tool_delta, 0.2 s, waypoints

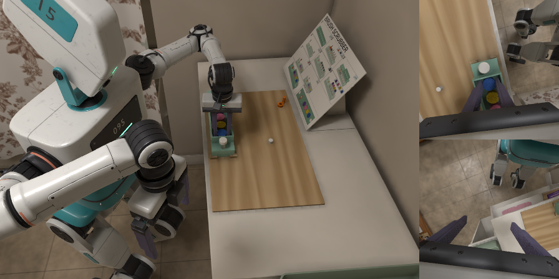R -104 642 350, 0 100 0, 42 0 91, 128. L 24 858 832, 0 100 0, -100 0 5, 36. Base. Camera 926, -2 73 68, 100 2 0

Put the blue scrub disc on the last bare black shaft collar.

L500500502500500500510 B500500500
